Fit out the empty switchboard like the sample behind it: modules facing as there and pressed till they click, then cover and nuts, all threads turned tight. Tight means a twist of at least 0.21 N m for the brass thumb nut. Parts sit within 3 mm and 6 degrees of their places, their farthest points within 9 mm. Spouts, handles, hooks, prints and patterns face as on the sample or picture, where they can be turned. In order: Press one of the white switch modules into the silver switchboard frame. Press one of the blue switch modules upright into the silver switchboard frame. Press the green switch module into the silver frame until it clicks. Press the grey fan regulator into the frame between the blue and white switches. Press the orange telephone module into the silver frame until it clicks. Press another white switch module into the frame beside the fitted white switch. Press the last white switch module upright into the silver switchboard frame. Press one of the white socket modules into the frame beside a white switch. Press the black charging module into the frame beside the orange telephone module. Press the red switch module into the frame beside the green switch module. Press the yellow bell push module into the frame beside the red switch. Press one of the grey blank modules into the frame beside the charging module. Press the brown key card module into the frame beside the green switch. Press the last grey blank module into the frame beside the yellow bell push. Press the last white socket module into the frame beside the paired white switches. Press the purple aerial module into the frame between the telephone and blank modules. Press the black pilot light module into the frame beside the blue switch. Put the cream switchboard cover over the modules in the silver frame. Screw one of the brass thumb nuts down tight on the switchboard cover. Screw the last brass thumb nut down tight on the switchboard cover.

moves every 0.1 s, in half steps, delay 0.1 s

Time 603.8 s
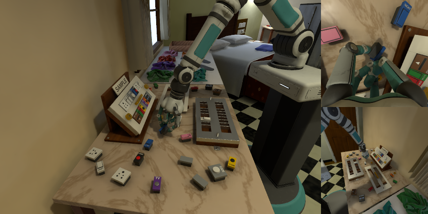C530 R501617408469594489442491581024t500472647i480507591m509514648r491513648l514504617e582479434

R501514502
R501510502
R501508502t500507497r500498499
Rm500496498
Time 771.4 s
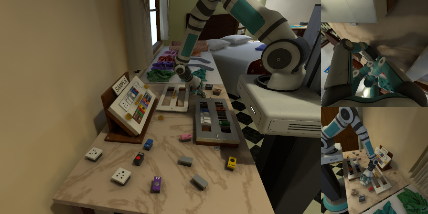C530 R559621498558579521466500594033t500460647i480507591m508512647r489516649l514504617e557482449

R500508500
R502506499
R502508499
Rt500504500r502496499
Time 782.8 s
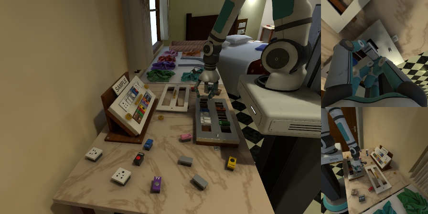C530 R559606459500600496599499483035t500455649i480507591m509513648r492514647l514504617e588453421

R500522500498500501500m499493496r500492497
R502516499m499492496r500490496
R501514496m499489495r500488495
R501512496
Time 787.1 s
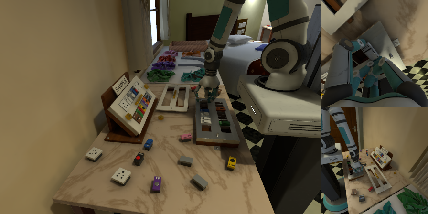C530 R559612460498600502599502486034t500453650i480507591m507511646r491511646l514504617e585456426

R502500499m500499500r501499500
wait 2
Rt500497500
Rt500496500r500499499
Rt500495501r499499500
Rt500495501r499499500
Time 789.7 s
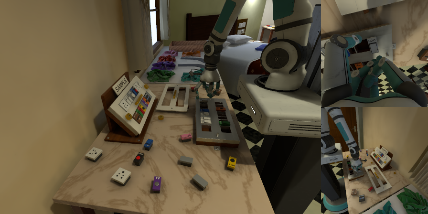C530 R559605460500600499594501534042t500440647i480507591m508510647r492511647l514504617e589453420

R498500501496414505500
R498500501495412505500
R498500501495412505500
R500500500493408502500
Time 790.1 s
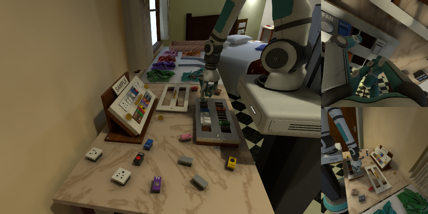C530 R559605460497600495553505585042t500441647i480507591m508510647r492511647l514504617e589453422

R499500502493404502500
R498500501494404500500
R498500499494404498500
R496500501492404498500
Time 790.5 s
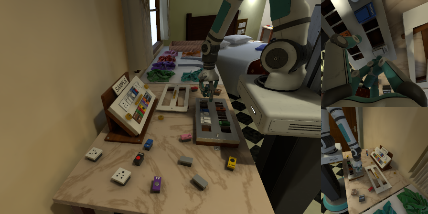C530 R559605460502599490483510598042t500441647i480507591m508510647r492511647l514504617e587455424

R496500501493404496500
R496500501495404496500
R496500499495406495500
R498500499495410495500
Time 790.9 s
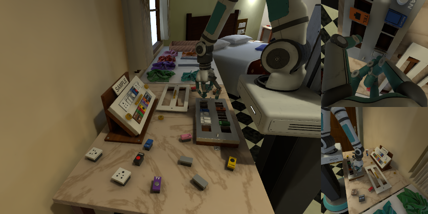C530 R558605460513599490422516560042t500441647i480507591m508510647r492511647l514504617e584456426

R498502499497426495500
R499504498499450496500
R501510498501472498500
R502518499500488500500
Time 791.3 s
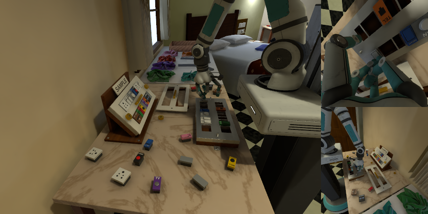C530 R557606460520598497403520516042t500441647i480507591m508510647r492511647l514504617e581456425

R501526498
R497532497
R500536494r500506503
R506530493r501516507
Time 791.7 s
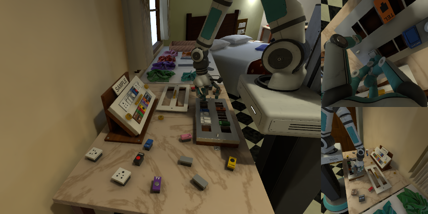C530 R556610460519598498403519513033t500441647i480507591m506502641r492502642l514504617e577458428

R507524496r500523509
R505524495r500523509
R507510498
R510480501t500502500r500523509
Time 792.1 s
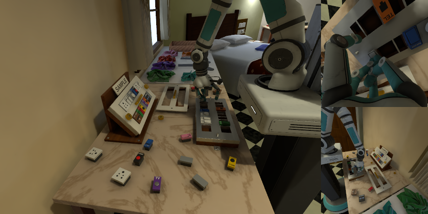C530 R556611460519598498403520513033t500440647i480507591m506502641r493503641l514504617e576459429

R508468502t500503499r498509505
R504480501r496503504
Rr498494500
Rr500495499
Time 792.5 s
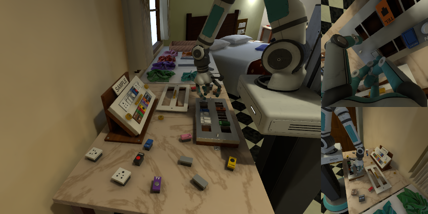C530 R558607460520598497403520513043t500443646i480507591m508510646r491517649l514504617e580457425

Rt500499500
R495494495500496500500t500498500r501497498
R481488485501488502500t500497501
R457478468501472502500
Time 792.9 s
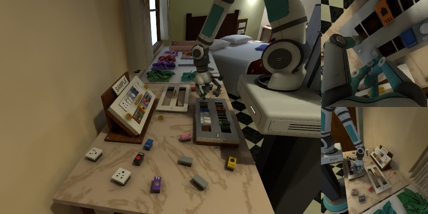C530 R556606459520598498403520510040t500442646i480507591m508510646r492512647l514504617e580457425

R431468448499454502500
R411462432499440504500
R398460425498432506500
R393458421496428505500
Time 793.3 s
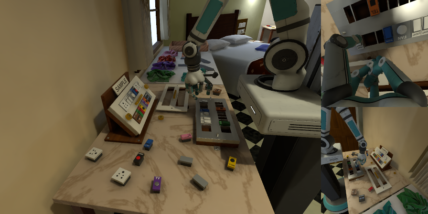C530 R540599447517598506405518474041t500440647i480507591m508510646r492511647l514504617e580454416

R393458421495428505500
R393460421495428505500
R393460421495428505500
R393460421495428505500
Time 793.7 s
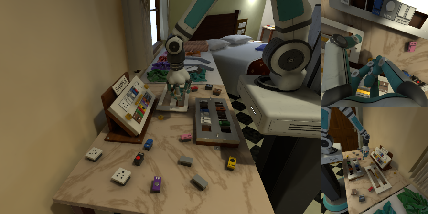C530 R516590430510599511433514427041t500440647i480507591m508510646r492511647l514504617e578454407

R392458423493428504500
R392458423493428502500
R392458423493428502500
R394464424493428502500
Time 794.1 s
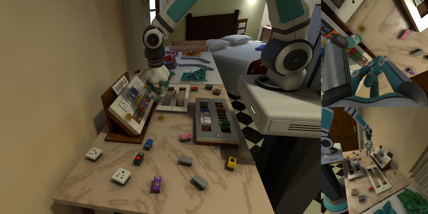C530 R491581412502599510482510402041t500440647i480507591m508510646r492511647l514504617e571456402

R394472424494428500500
R394482424494428500500
R394492424494428500500
R394502426494428498500
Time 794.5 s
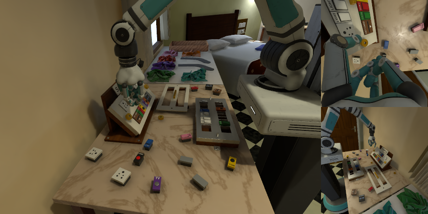C530 R467576394499600506537506407041t500440647i480507591m508510646r492511647l514504617e559462397

R394510426494428498500
R399528429494432498500
R408552436496440499500
R423574448496448499500
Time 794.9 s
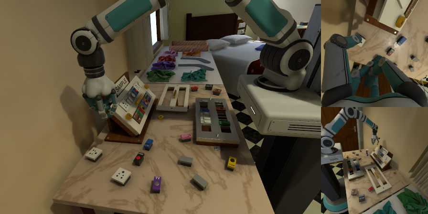C530 R443580377500600501579501439041t500440647i480507591m508510646r492511647l514504617e540478391

R445590464498462499500
R468596479498478501500
R488596492
R499586502
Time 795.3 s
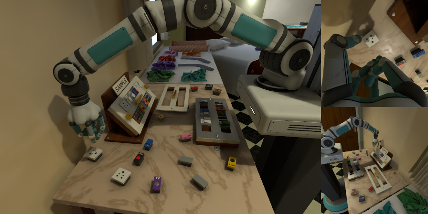C530 R432600369501600500592499461041t500440647i480507591m508510646r492511647l514504617e527499386

R503564505499500502500
R503538505
R501516502
R503502503
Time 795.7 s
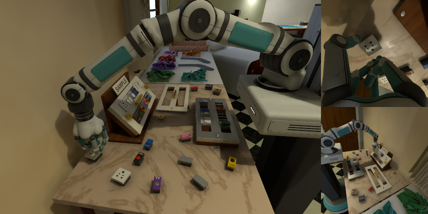C530 R432613369500600500592500461041t500440647i480507591m508510646r492511647l514504617e523506385

hold
hold
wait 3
R503496503
hold
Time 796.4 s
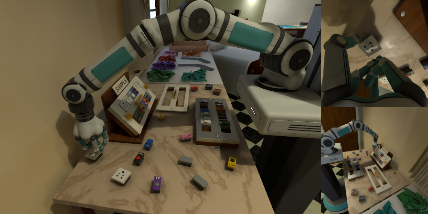C530 R432613369500600500592500461041t500440647i480507591m508510646r492511647l514504617e523506385

hold
hold
R502514501t500501499
R502528501
R502526501500502500500
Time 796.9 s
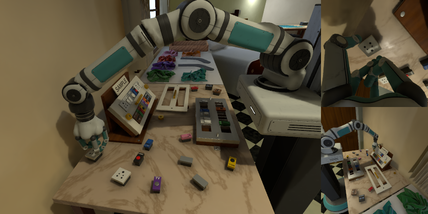C530 R432614370500600500592500461041t500441647i480507591m508510646r492511647l514504617e523507385

R504516501
R504506501500500500500
hold
R501498502
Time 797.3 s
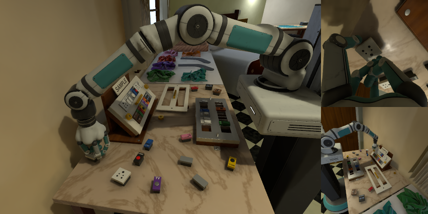C530 R432619369500600500592500460041t500441646i480507591m508510646r492511647l514504617e522509385

hold
Rt500505500
hold
Rt500505500
Rt500504500
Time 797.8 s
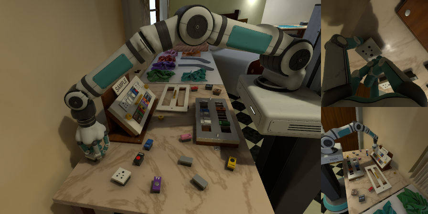C530 R432619370500600500592500460038t500446646i480507591m508510646r492511647l514504617e522509385

Rt500504500
hold
Rt500504500
Rt500504501
Rt500503501
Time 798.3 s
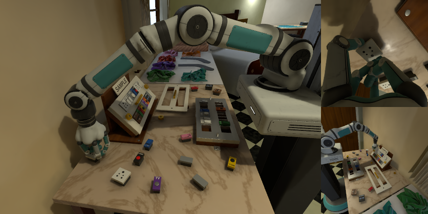C530 R432619370500600500592500460035t500450646i480507591m508511647r492511647l514504617e522509385

Rm500499499
Rm500498500
hold
hold
Rt500506499
hold
Rr499500500
hold
Rr499499500
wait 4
R506482502r501499499
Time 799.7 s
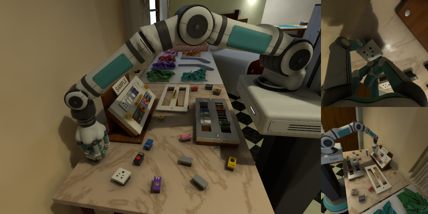C530 R432619370500600500592500460035t500452647i480507591m508511648r491512647l514504617e522509385

R512460501500504500500
R538432504500516500500r502498499
R568418508500530500500r501497499
R593434515500540500500r501496499
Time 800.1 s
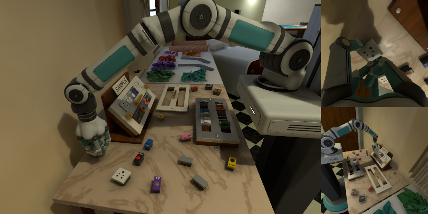C530 R436611370500600500589500455035t500452647i480507591m508512648r492512647l514504617e526501386

R607460519500548500500
R615478525500556500500
R625488534501566498500
R629496543499570498500
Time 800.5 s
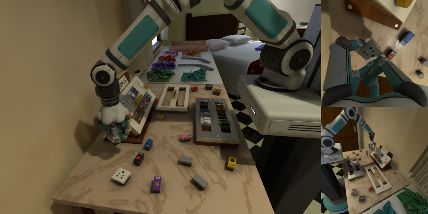C530 R459601374499600500568501426035t500452647i480507591m508512648r492512647l514504617e541478388

R623498552498572499500
R612498560501572498500
R602498567501572498500
R592500575501572498500
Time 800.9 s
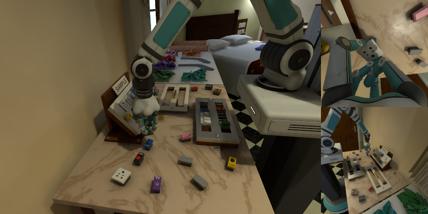C530 R485600385499600500519500402035t500452647i480507591m508512648r492512647l514504617e556464394

R583500583501572498500
R571498590501572498500
R561498597501572498500
R550498605501572498500
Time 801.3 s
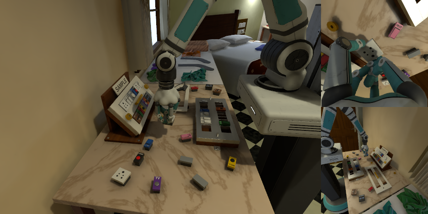C530 R504601402500600499463499407035t500452647i480507591m508512648r492512647l514504617e567458401

R542498613500572500500
R532498620502570501500
R521498628502570499500
R508500637502572499500
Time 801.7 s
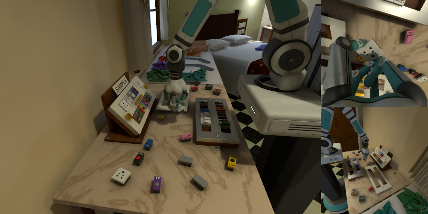C530 R513601427499600499420499440035t500452647i480507591m508512648r492512647l514504617e572456410

R500500645502572499500
R492500643501568498500
R485500633502560501500
R484500605502546501500
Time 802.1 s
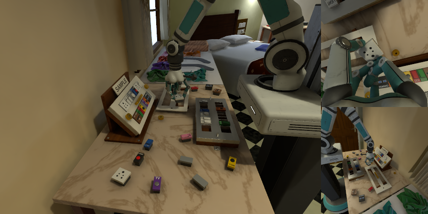C530 R514601457500600499400500491035t500452647i480507591m508512648r492512647l514504617e569460423

R489498565502528501500
R493498533502514501500
hold
hold
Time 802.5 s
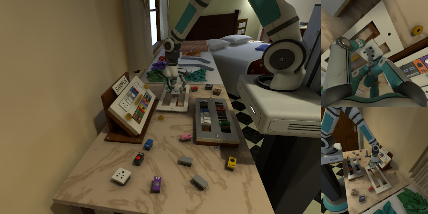C530 R511601473500600499401500516035t500452647i480507591m508512648r492512647l514504617e566464430

hold
hold
hold
R501500498
hold
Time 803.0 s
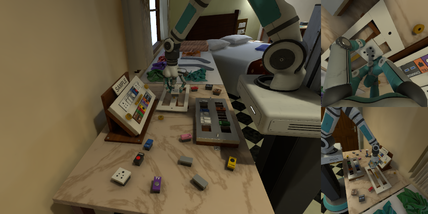C530 R511601474499600500401500516035t500452647i480507591m508512648r492512647l514504617e566464430

hold
hold
B497501500
B488505500
B474510500
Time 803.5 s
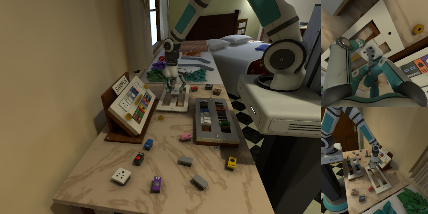C530 R511601473500600500401500516035t500452647i480507591m508512648r492512647l514504617e566464430

B461515500
B452518500
B448520501
B448520501
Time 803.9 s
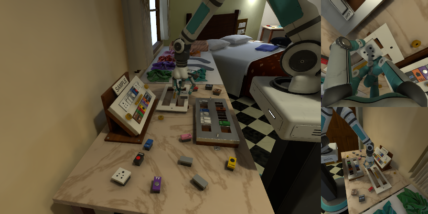C530 R526601465499600500401500516035t500452647i480507591m508512648r492512647l514504617e581464422

B453519500
B461515500
B473511500
B486505500
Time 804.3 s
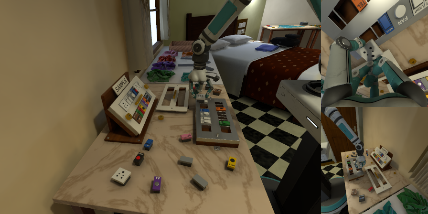C530 R546601453499600500401499516035t500452647i480507591m508512648r492512647l514504617e600464410

hold
hold
hold
hold
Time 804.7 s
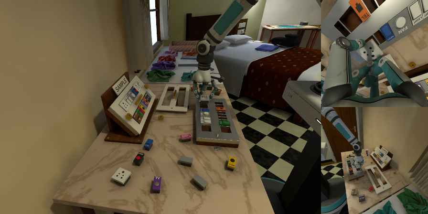C530 R548601452499600500401499516035t500452647i480507591m508512648r492512647l514504617e604464409

hold
Rt500510500r499500500
Rr498500499
hold
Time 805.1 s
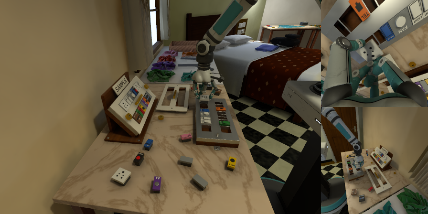C530 R548601452499600500401500516035t500453647i480507591m508512648r492512647l514504617e604464409

Rt500507499m500495498r498497499
Rm500494498r499495498
Rr500492498
Rr500492498
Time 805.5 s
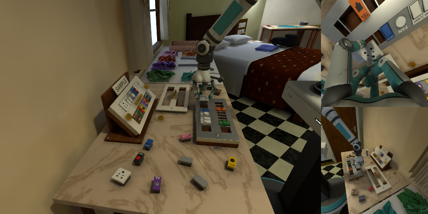C530 R548601452500600500401500516036t500455648i480507591m508513648r491514647l514504617e604464409

hold
hold
R506508500496498501500r502499499
R510518501492498500500r503498498
